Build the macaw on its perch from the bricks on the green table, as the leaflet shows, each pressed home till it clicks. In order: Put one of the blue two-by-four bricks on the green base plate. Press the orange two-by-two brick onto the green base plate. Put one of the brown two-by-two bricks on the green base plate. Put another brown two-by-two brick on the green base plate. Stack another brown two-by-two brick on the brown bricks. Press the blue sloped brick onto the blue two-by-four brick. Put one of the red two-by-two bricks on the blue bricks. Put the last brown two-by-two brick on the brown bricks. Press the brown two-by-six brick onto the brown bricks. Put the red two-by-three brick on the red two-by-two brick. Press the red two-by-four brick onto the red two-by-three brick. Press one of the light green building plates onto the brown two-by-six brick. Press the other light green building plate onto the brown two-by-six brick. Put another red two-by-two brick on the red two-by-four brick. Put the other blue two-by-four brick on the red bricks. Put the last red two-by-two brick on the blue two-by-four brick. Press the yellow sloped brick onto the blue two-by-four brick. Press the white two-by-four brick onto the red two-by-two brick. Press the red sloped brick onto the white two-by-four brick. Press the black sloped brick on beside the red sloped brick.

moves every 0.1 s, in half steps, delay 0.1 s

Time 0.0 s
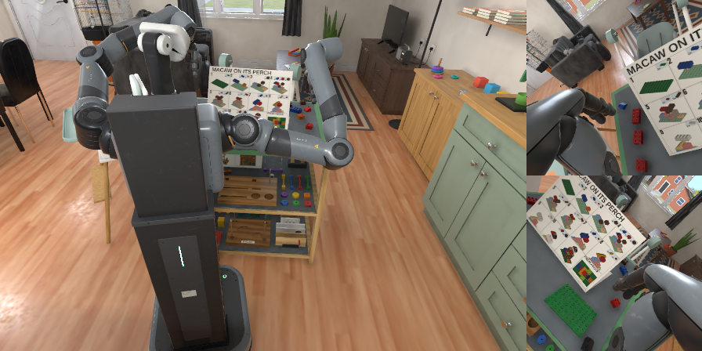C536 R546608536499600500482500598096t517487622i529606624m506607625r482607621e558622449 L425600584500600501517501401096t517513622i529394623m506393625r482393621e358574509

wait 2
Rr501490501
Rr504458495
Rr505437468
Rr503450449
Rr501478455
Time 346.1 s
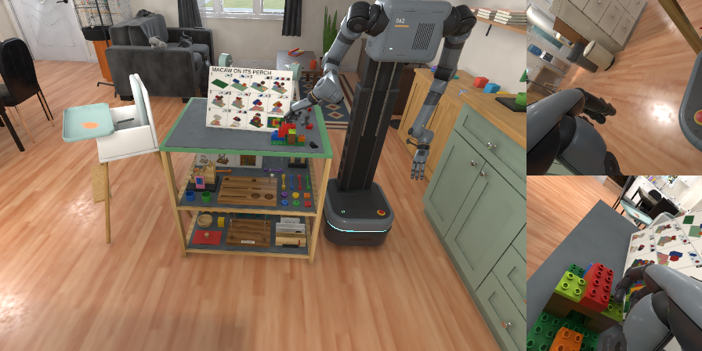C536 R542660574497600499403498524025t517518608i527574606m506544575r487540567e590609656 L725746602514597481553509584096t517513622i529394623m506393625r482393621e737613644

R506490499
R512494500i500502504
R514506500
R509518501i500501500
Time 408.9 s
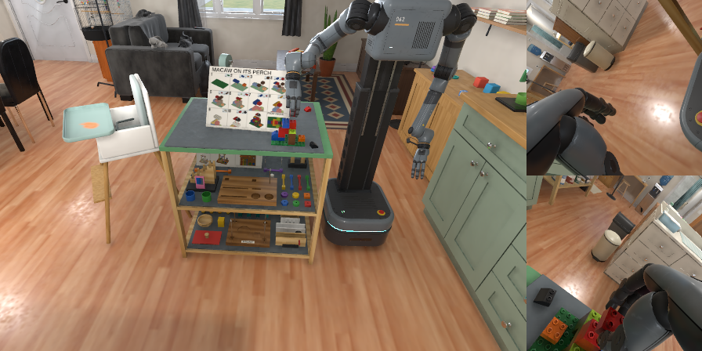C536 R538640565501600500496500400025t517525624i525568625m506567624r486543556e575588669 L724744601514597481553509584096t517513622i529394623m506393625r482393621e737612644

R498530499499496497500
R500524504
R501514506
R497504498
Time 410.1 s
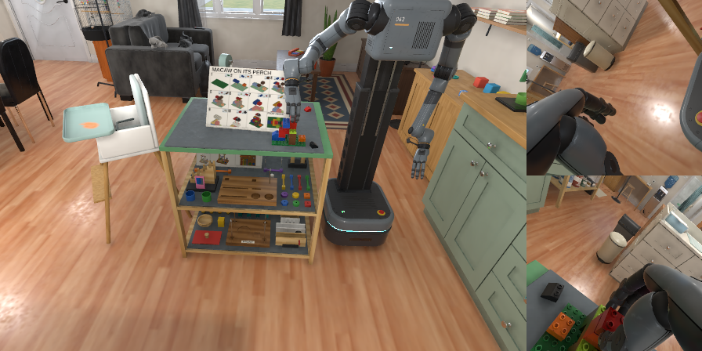C536 R538647565503600500499500400025t517525624i525567625m506567624r486543556e575590668 L724744601514597481553509584096t517513622i529394623m506393625r482393621e737612644

R491502499
R497504498
R504504498
R503506499
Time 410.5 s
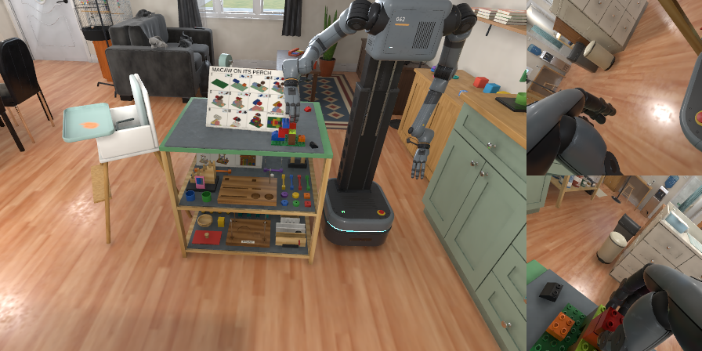C536 R538647564503600500499500400025t518525624i525567625m506567624r486543556e574590668 L725744601514597481553509584096t517513622i529394623m506393625r482393621e737612644

R500508500
R500514500
R500520500t503531489m500487495
R500520500
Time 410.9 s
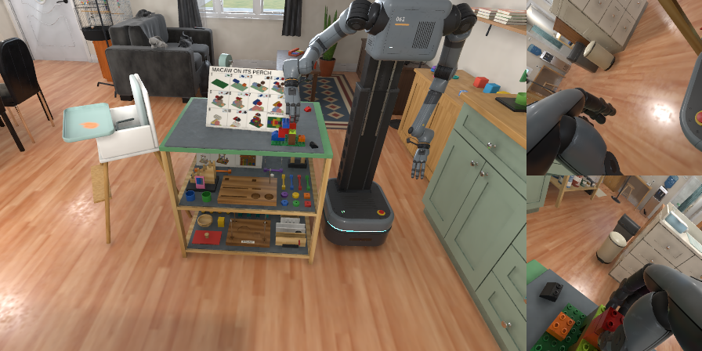C536 R538647564503600500499500400025t517525624i525567625m506567624r486543556e574590668 L725744601514597481553509584096t517513622i529394623m506393625r482393621e737612644

R500520500
hold
hold
R500512500
R500504500 L498498499
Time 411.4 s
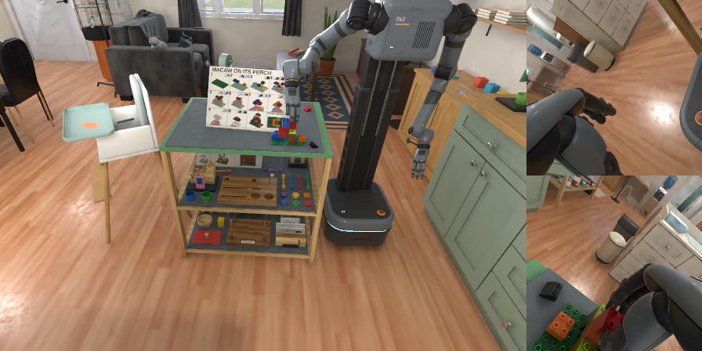C536 R538648564502600499499499400025t517525623i525567624m506567624r486543556e574590668 L725745602514597481553509584096t517513622i529394623m506393625r482393621e737612643

R500504500
hold
R500504500
hold
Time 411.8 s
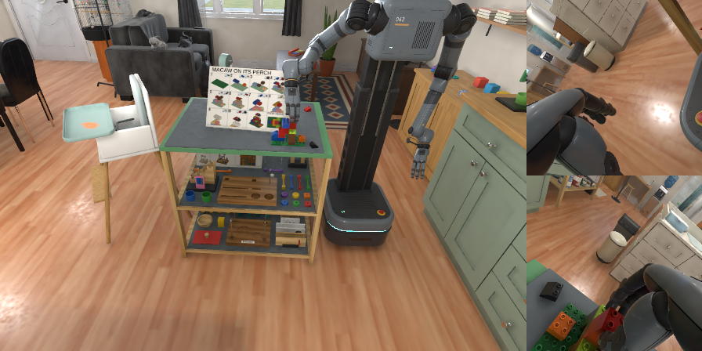C536 R538647564503600500499500400025t517525624i525567625m506567624r486543556e574590668 L724744601514597481553509584096t517513622i529394623m506393625r482393621e737612644

Rt502524493i499488497m500489496
Rt501508498i500496499m500496499
Rt500499500i500501500m500501500
Rt500499500i500501500m500501500
Rt500499500i500502500m500502500
Rt500498500i500502500m500502500
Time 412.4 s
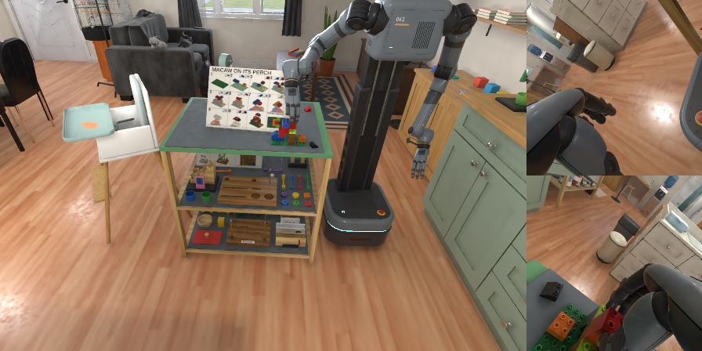C536 R538648564503600500499500400029t517523624i526569625m506568624r486543556e574590668 L725744602514597481553509584096t517513622i529394623m506393625r482393621e737612644

Rt500495500i501505500m500506500r500499502
Rt500490500i501510500m500511500r500499505
Rt500487500i501514500m500515500r500499505
Rt500484500i502516500m500516500r500499505
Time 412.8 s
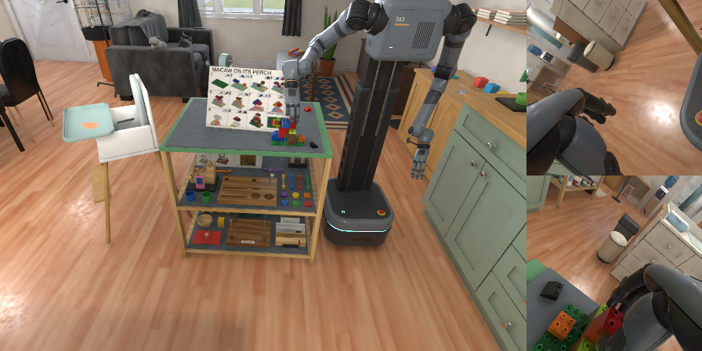C536 R538648564503600500499500400041t517518624i526575625m506575624r487542558e574590668 L724744601514597481553509584096t517513622i529394623m506393625r482393621e737612644

Rt500483500i502517500m500517500r500499505
Rt500486500i501513500m500515500r500499504
Rt500490500i501509500r500499503
hold
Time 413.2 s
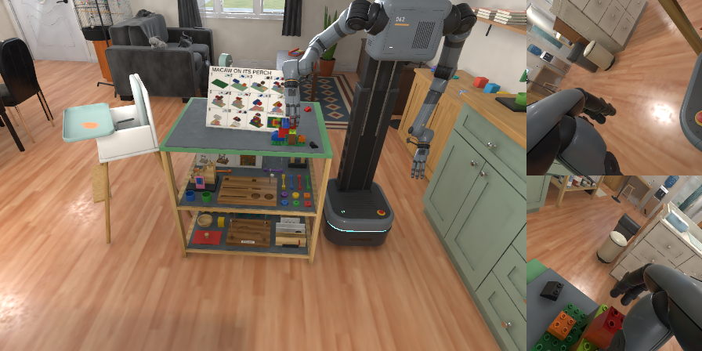C536 R538648564503600500499500400082t517498624i528596625m506596625r487541565e574590668 L724744601514597481553509584096t517513622i529394623m506393625r482393621e737612644

R500498500i500502500
R500488500
R499472502
R494446506
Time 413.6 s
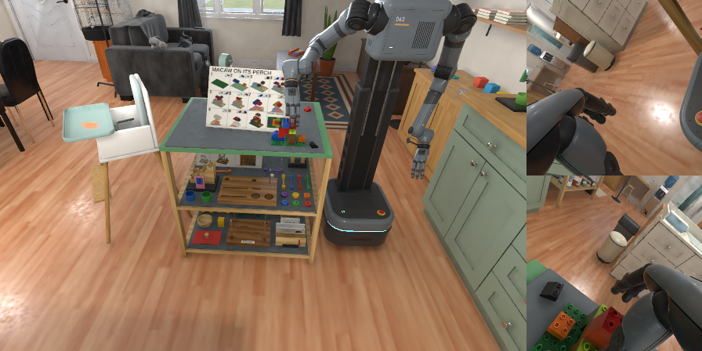C536 R538647564503600500499500400091t517493624i528600625m506600625r487540566e574590668 L724744601514597481553509584096t517513622i529394623m506393625r482393621e737612644

R485422512e500494507
R472404522e510512499
R461396532e507516493
R456394536e490496496
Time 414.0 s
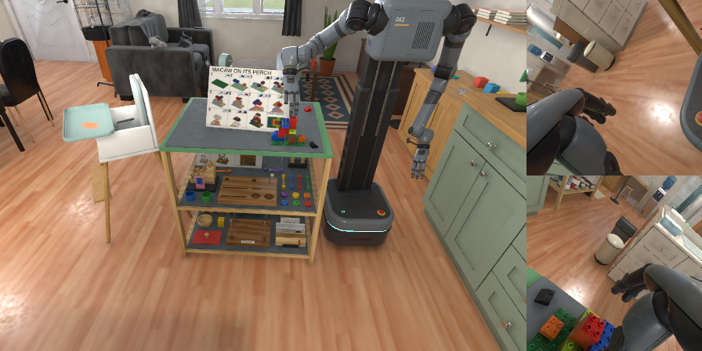C536 R534631567503600499499499400091t517493624i528600625m506600625r487540566e574589669 L724744601514597481553509584096t517513622i529394623m506393625r482393621e737612644

R455394538e480496490
R452396539e475500484
R450398542e465488488
R444402548e461472494
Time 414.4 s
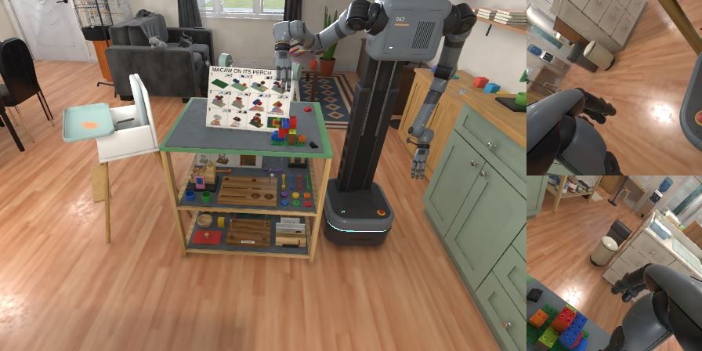C536 R525608575502600499500499400091t517493624i528600625m506600625r487540566e572589667 L724744602514597481553509584096t517513622i529394623m506393625r482393621e737612644

R437412555
R426432565
R419456572502500501500
R416488577
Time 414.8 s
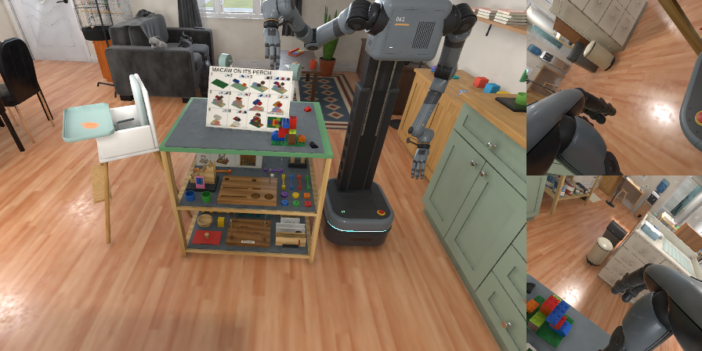C536 R511590587502600499500499400091t517493624i528600625m506600625r487540566e564582666 L725744602514597481553509584096t517513622i529394623m506393625r482393621e737612644

R417514583
R426530591500498500500
R443536599
R464536610502498501500
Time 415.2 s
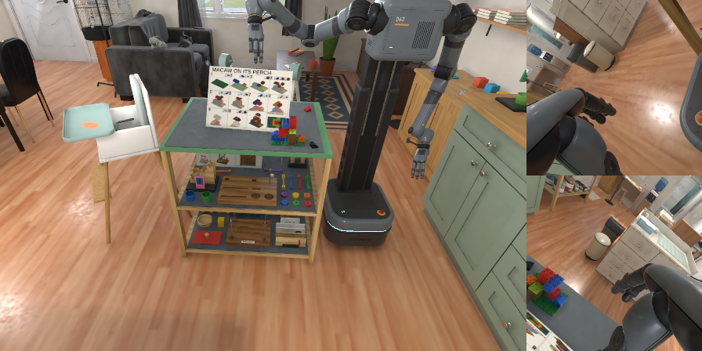C536 R494591604502600499501499400091t517493624i528600625m506600625r487540566e561579666 L724744601514597481553509584096t517513622i529394623m506393625r482393621e737612644

R483532617
R501528619501498503500
R517526617502496501500
R524534612502496501500
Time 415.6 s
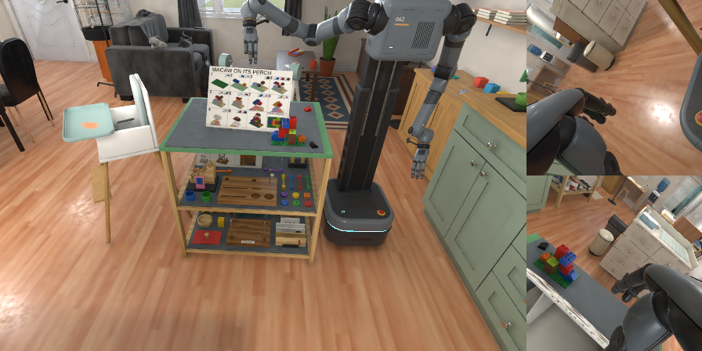C536 R489598629501600499502499400091t517493624i528600625m506600625r487540566e566579670 L724744601514597481553509584096t517513622i529394623m506393625r482393621e737612644

R525548603502496501500
R520572588
R512594567501498498500
R505610541501498498500
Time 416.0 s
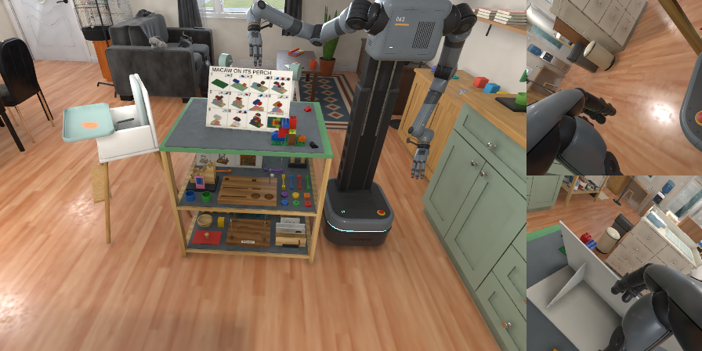C536 R494609651501600499505499400091t517493624i528600625m506600625r487540566e574580674 L725744601514597481553509584096t517513622i529394623m506393625r482393621e737612644

R500618519502496501500
R497620505
R494618499
R494616494
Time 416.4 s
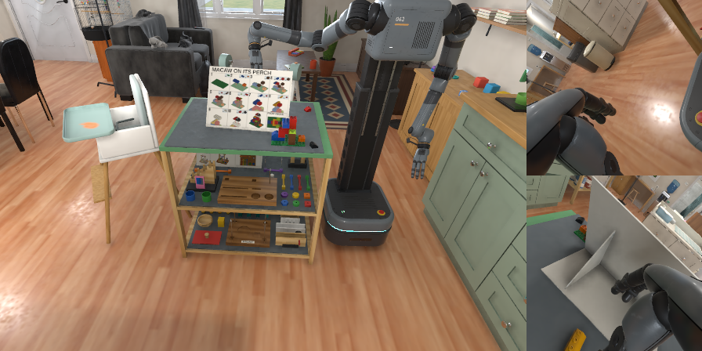C536 R494634657501600500507500400091t517493624i528600625m506600625r487540566e575587671 L724744601514597481553509584096t517513622i529394623m506393625r482393621e737612644

R494608491
R495592492
R496570495
R498544496
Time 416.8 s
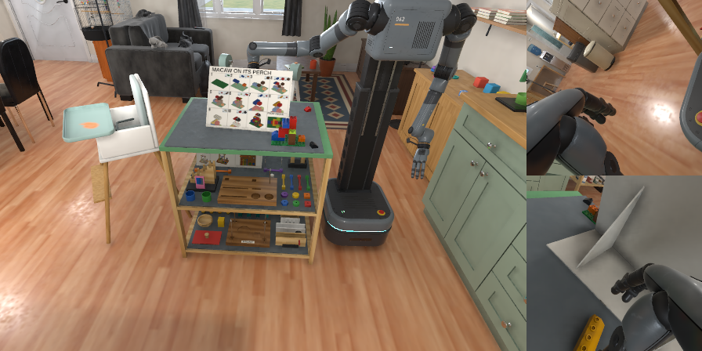C536 R493657656501600500507500400091t517493624i528600625m506600625r487540566e571592664 L724744601514597481553509584096t517513622i529394623m506393625r482393621e737612644

R499528497
R500512500
hold
hold
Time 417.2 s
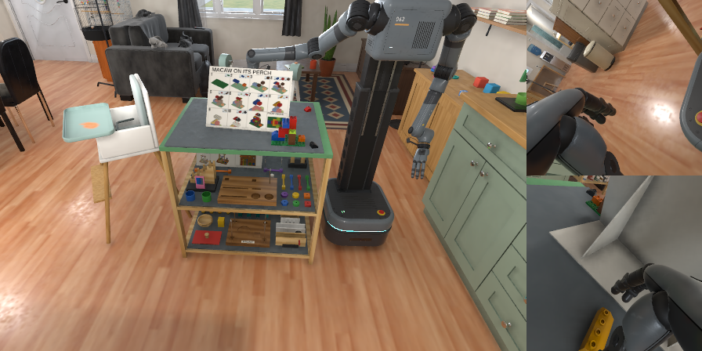C536 R492664656500600500506500400091t517493624i528600625m506600625r487540566e569593662 L724744601514597481553509584096t517513622i529394623m506393625r482393621e737612644

R500508500t500503500i500498500m500497500
R501518498t500503501i500499500m500498500
R501530498t500512502i500495501m500494500r500500499
R500534500t500502500i500498500m500498500r500500501
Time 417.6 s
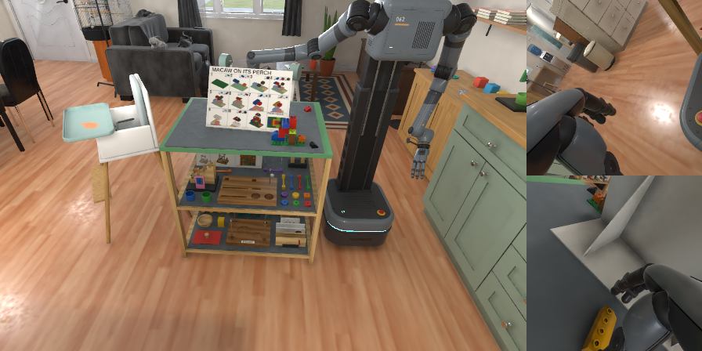C536 R492667655500600500506500400087t517495624i528599625m506598625r487540566e569594661 L724744601514597481553509584096t517513622i529394623m506393625r482393621e737612644

R501532498t500506501i500497501m500496501r500500499
R501524498t500495498i500502499m500501500r500500501
R502514501t500500499i500500499m500498500r500500499
Rt500507501i500496501m500495500r500500498
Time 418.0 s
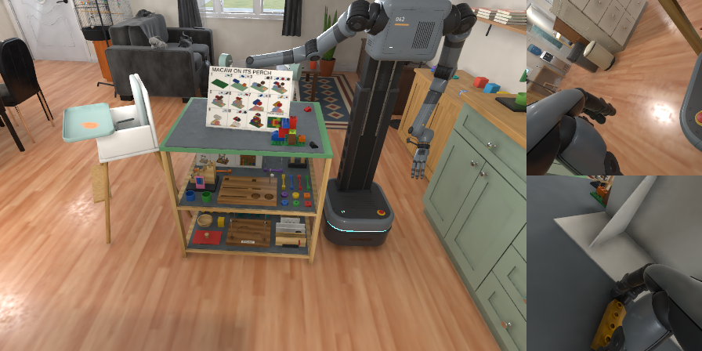C536 R492673655500600500506500400080t517500624i528597625m506595625r487540566e566594658 L724744601514597481553509584096t517513622i529394623m506393625r482393621e737612644

Rt500499500i500501500m500501500r500500501
Rt500496499i500501499m500502500r500500501
Rt500496499m500498500
Rt500501499i500497499m500495500
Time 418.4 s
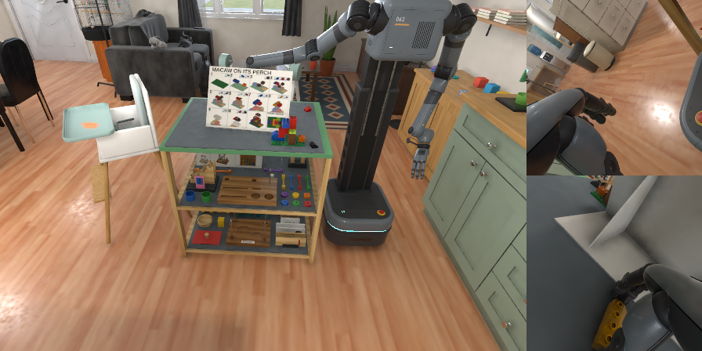C536 R492673656500600500506500400080t517499624i528596625m506595625r487540566e566594658 L724744601514597481553509584096t517513622i529394623m506393625r482393621e737612644

Rt500503500i499495500
Rt500504500i499494500m500495500
Rt500504500i499494500m500495500
Rt500504500i499494500m500495500
Rt500504500i499494500m500495500
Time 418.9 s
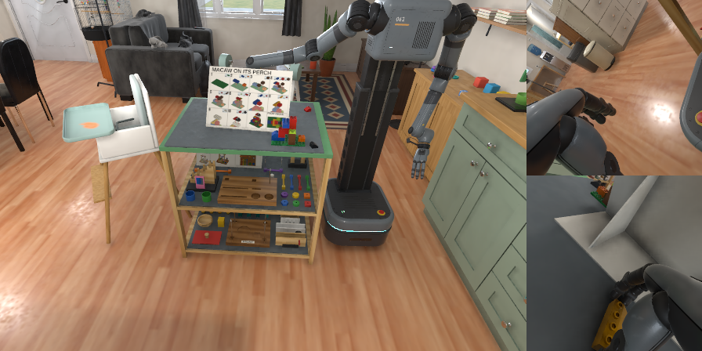C536 R492673655500600500506500400071t517503624i527589624m506591624r487540566e566594658 L724744601514597481553509584096t517513622i529394623m506393625r482393621e737612644

Rt500504500i499494500m500495500
Rt500504500i499494500m500495500
Rt500499500i500499500m500495500
Rm500495500
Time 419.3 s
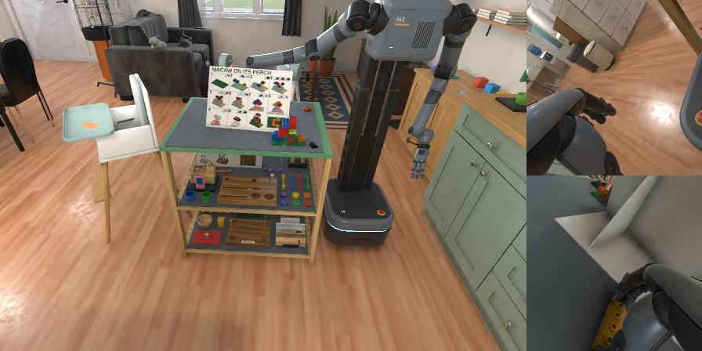C536 R493673655500600500506500400062t517506624i527583624m506587624r487540566e566594658 L724744601514597481553509584096t517513622i529394623m506393625r482393621e737612644

Rm500495500
Rm500495500
Rm500495500
Rt500506500i500497500m500498500
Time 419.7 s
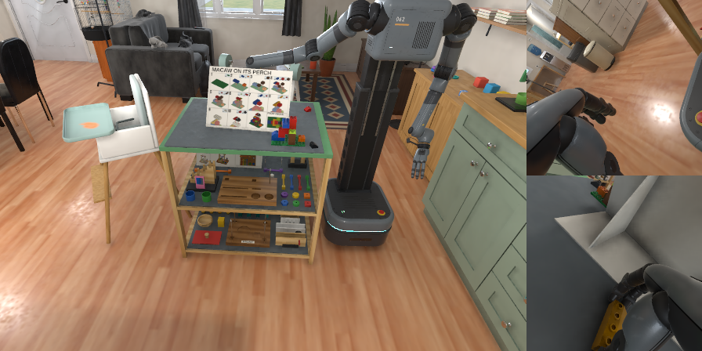C536 R492673655500600500506500400062t517505624i527584624m506583625r487540566e566594658 L724744601514597481553509584096t517513622i529394623m506393625r482393621e737612644

Rt501519499i499491499m500493498r500500498
Rt501530497i499486499m500487497r500500497
Rt502532495i499485498m500484496r500500497
Rt502533495i499483498m500482496r500500497
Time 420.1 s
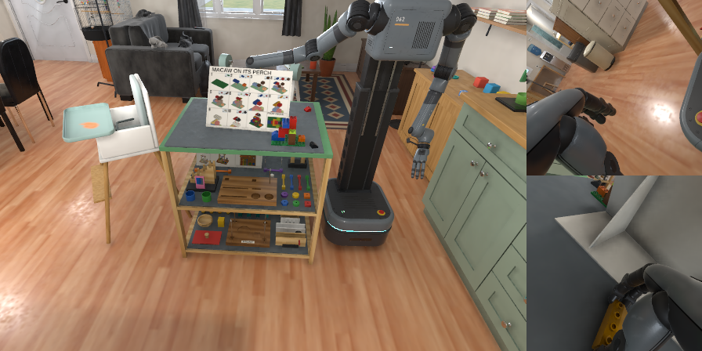C536 R492673656500600500506500400057t516508624i527581624m506583624r487540564e566594658 L724744601514597481553509584096t517513622i529394623m506393625r482393621e737612644

Rr500500497
Rr500500497
Rr500500497
hold
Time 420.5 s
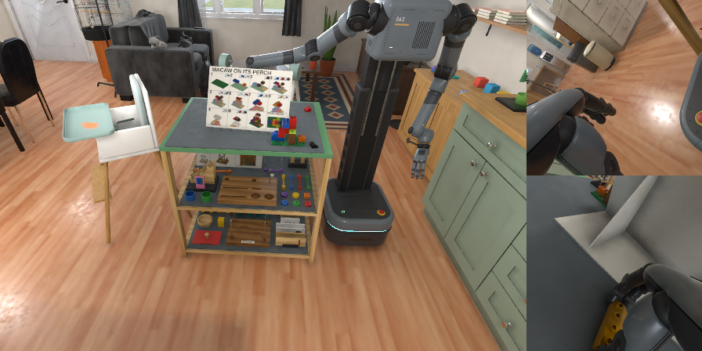C536 R493673655500600500506500400057t516508624i527581624m506582624r487540560e566594658 L724744601514597481553509584096t517513622i529394623m506393625r482393621e737612644

Rr500501498
hold
hold
Rt503533495r500501499
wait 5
R498498499
